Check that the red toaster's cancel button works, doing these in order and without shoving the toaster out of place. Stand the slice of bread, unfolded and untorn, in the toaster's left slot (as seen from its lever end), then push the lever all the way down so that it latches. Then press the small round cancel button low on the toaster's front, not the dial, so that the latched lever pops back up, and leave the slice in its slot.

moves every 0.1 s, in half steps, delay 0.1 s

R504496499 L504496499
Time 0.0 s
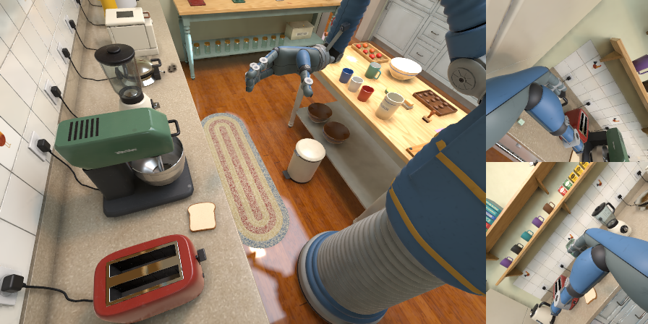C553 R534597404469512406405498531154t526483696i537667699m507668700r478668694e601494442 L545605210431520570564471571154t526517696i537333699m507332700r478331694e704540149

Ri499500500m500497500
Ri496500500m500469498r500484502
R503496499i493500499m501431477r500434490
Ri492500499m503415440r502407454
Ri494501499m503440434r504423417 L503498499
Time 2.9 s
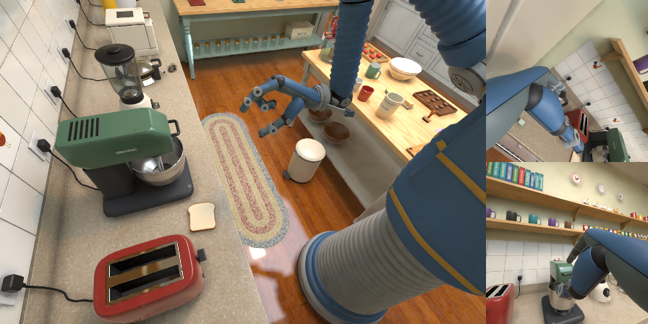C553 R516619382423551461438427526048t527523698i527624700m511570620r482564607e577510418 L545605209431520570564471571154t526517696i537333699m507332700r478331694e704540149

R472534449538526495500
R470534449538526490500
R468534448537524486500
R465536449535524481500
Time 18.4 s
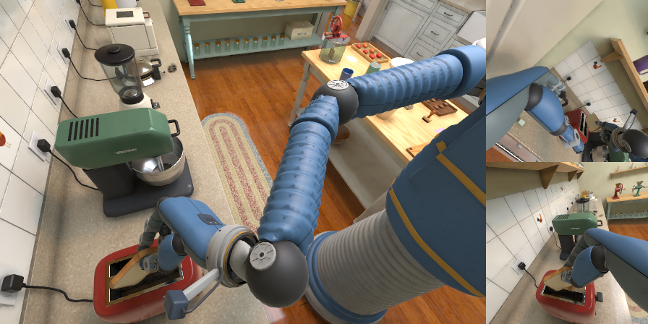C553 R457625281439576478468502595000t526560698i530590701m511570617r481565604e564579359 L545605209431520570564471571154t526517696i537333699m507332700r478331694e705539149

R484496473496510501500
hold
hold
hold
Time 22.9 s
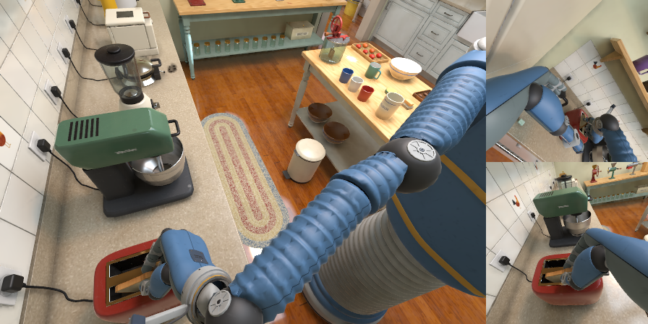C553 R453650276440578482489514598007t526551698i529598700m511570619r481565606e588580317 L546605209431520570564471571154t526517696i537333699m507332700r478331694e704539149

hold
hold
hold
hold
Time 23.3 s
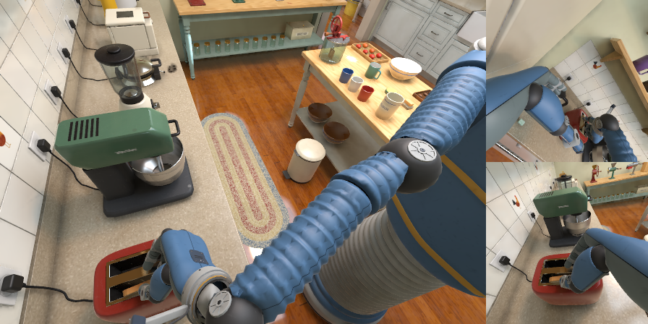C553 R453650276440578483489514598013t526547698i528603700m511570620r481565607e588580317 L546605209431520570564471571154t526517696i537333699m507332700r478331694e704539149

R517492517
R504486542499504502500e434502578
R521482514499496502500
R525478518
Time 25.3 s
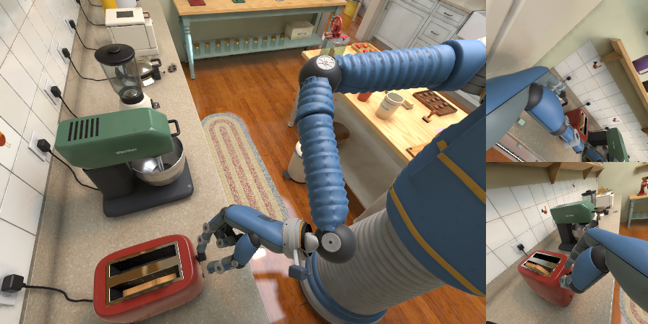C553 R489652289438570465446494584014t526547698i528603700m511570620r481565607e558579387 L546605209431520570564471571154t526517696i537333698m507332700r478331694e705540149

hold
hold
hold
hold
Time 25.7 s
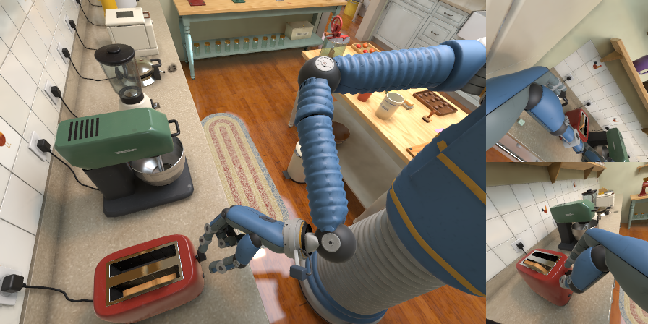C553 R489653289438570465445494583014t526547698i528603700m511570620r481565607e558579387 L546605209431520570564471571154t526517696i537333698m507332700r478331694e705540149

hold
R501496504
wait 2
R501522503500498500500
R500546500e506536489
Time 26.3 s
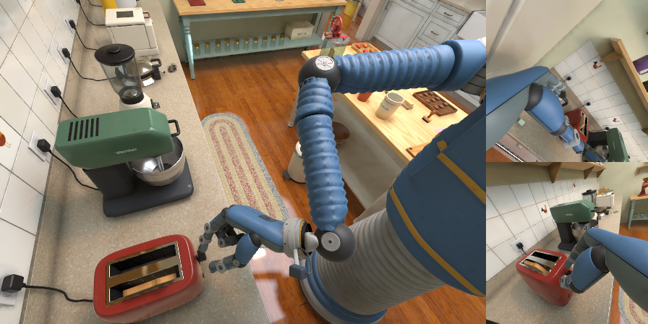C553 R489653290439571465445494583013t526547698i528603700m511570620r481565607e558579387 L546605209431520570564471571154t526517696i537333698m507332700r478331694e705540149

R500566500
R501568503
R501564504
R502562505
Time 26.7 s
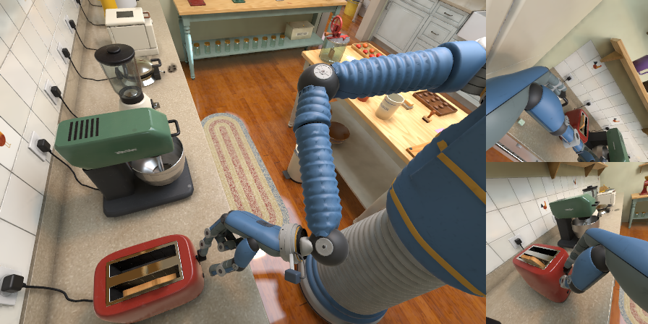C553 R489664289439571465445494583013t526547698i528603700m511570620r481565607e559586385 L545605209431520570564471571154t526517696i537333699m507332700r478331694e705540149

R503564503
R503562503
R503558503
R503550503i500501500e511538487
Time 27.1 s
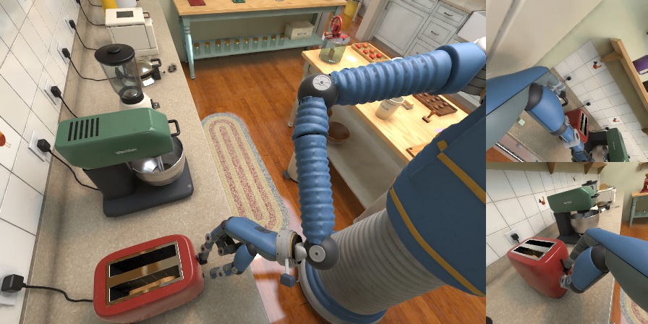C553 R489673289438571465445493583013t526547698i528603700m511570620r481565607e560590384 L546605209431520570564471571154t526517696i537333698m507332700r478331694e705540149

R503532503
R505512504
R518492502
R534486500
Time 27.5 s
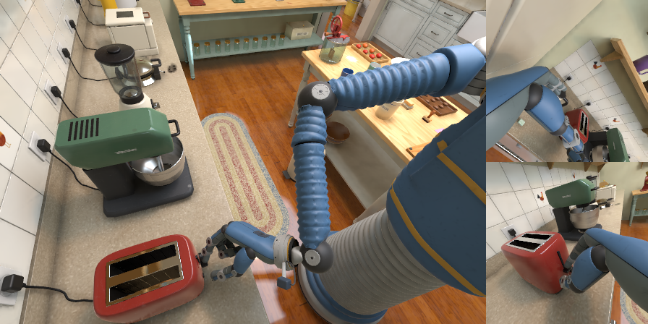C553 R489681289439571465445494583014t526547698i529603700m511570620r481565607e562594383 L545605209431520570564471571154t526517696i537333698m507332700r478331694e705540149

R549512494
R553552487
R539584480
R513590475
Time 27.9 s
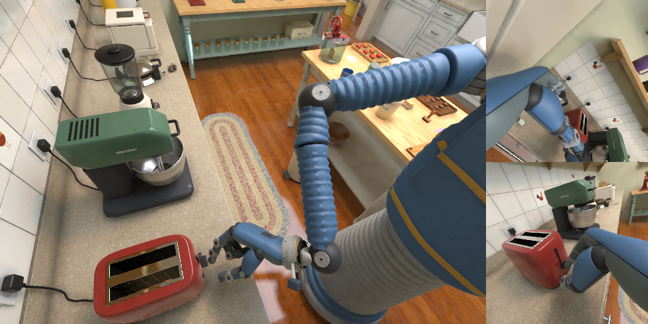C553 R497684288439571464444494583014t526547698i529603700m511570620r481565607e563598380 L546605209431520570564471571154t526517696i537333698m507332700r478331694e705540149

R487568478
R476542483
R479516493
hold
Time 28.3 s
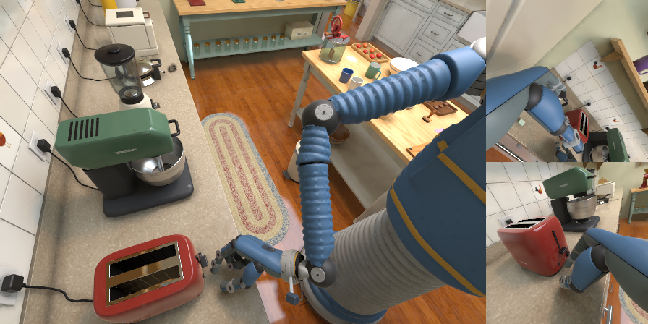C553 R495696283438570465445493583014t526547698i529603700m511570620r481565607e566604373 L545606209431520570564471571154t526517696i537333698m507332700r478331694e704539149

hold
hold
hold
hold
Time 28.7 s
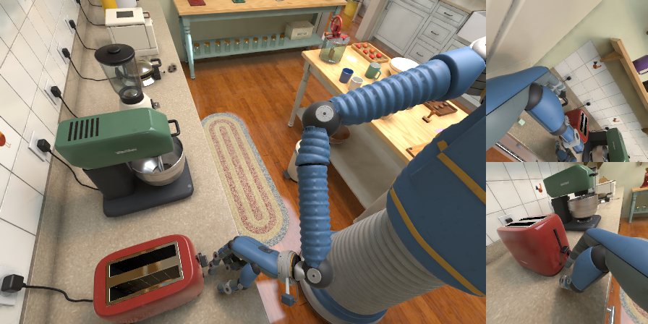C553 R494697283439571465445494583014t526547698i529603700m511570620r481565607e566604373 L546605209431520570564471571154t526517696i537333698m507332700r478331694e704539149

R494496498
R488496493e507512486
R484496492e508512484
R486498493
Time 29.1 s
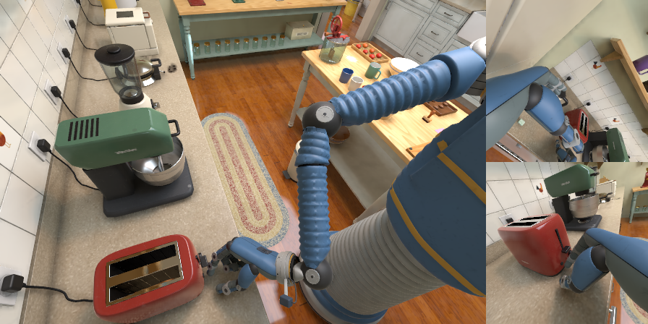C553 R492697282439571465445494583014t526547698i529603700m511570620r481565607e566604372 L546605209431520570564471571154t526517696i537333698m507332700r478331694e705540149

R489496496
R490496498
hold
hold
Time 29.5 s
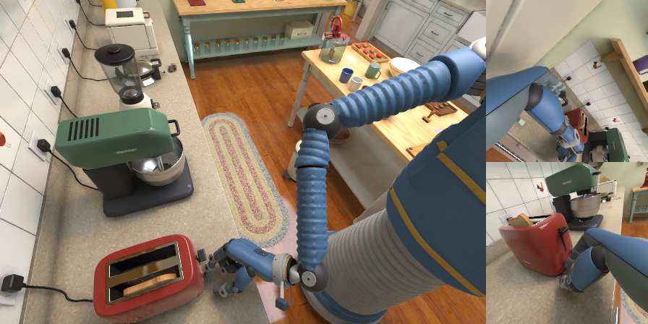C553 R490697281439571465445494583014t526547698i528602700m511570620r481565607e566605371 L546605209431520570564471571154t526517696i537333699m507332700r478331694e704540149

hold
hold
hold
R514492509t500494500i499507500
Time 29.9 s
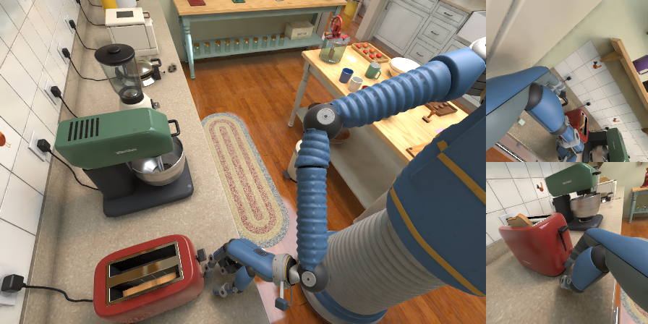C553 R490697281439571465445494583013t526547698i528602700m511570620r481565607e566605371 L546605209431520570564471571154t526517696i537333698m507332700r478331694e704540149

R534490517t501485500i498518500
R553480530500498500500t500484500i497523499
R562472540504494499500t500489500i498514500
R562450552509490499500i500502500
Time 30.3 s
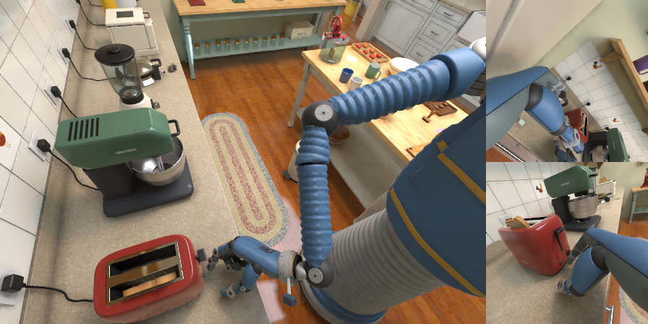C553 R497694285439571464444493583040t526531698i526624699m511570620r481565607e565603376 L545605209432520570564471571154t526517696i537333698m507332700r478331694e705540149

R556432563515486499500
R553414572518484498500e475438570
R551410576520482497500i500498500e477432575
R548410573520484497500e482434574
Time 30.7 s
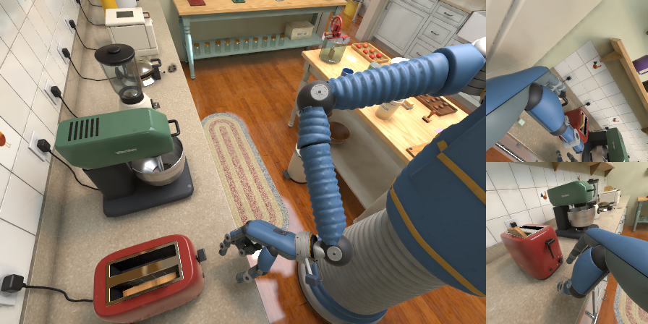C553 R507682295443574465436487576040t526530698i527621700m511570620r481565607e561593389 L546605209432520570564471571154t526517696i537333698m507332700r478331694e705540149

R544418567520484499500
R536434553516488497500
R527450542513492498500
R516470525
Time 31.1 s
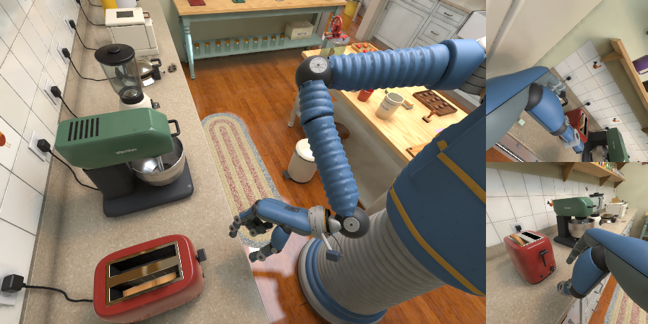C553 R514670305447578468430481569040t526530698i527621700m511570620r481565607e559583400 L546605209432520570564471571154t526517696i537333698m507332700r478331694e705540149

hold
hold
R501496503500500500500
hold
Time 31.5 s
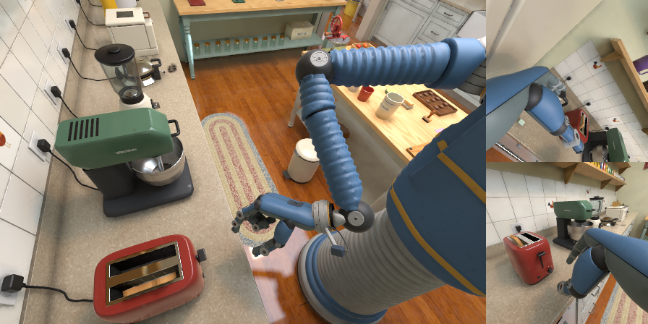C553 R515669306447579469430479568040t526530698i527621700m511570620r481565607e559581400 L545605209431520570564471571154t526517696i537333698m507332700r478331694e705540149

hold
R502498505
hold
hold
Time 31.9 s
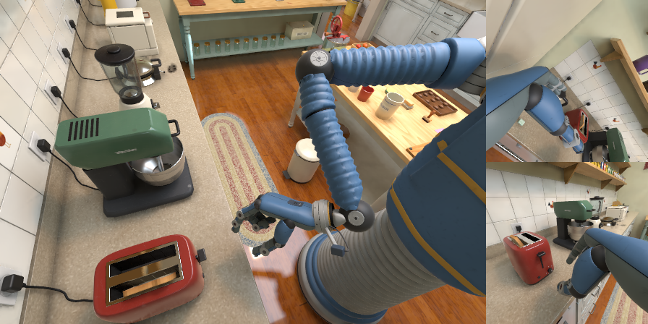C553 R515669306447579469429480568040t526530698i527621700m511570620r481565607e559581401 L546605209431520570564471571154t526517696i537333698m507332700r478331694e705540149

hold
hold
hold
R501496503
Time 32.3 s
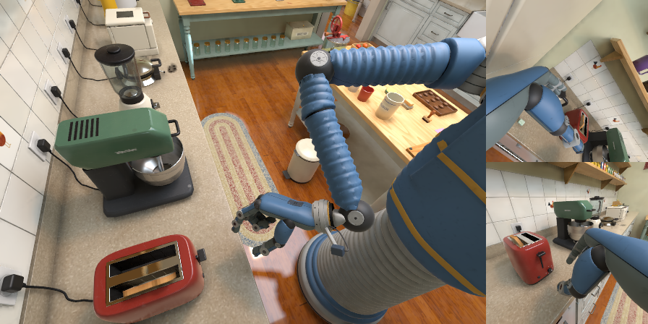C553 R515669306447579469429480568040t526530698i527621700m511570620r481565607e559581401 L546605209431520570564471571154t526517696i537333698m507332700r478331694e705540149

done
